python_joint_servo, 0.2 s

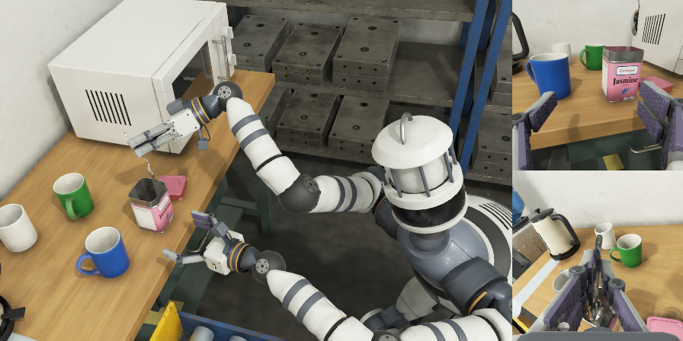R joints 156 -13 -114 81 127 -85 -34, 597 -440 228, 93 -17 -33, -28 -90 -33, 7. L joints 139 -4 93 70 45 21 55, 582 -270 74, 53 -84 -10, -84 -54 1, 100. Torso joints 198. Camera 693 487 920, -28 -69 -67, -89 44 -8
right.servo_j([2.717, -0.220, -1.992, 1.420, 2.221, -1.490, -0.601])
right.gripper.move(0.007)
left.servo_j([2.422, -0.065, 1.631, 1.222, 0.788, 0.368, 0.960])
left.gripper.move(0.100)
torso.move(0.198)

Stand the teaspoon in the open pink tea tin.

right.servo_j([2.701, -0.222, -1.955, 1.429, 2.314, -1.484, -0.729])
right.gripper.move(0.000)
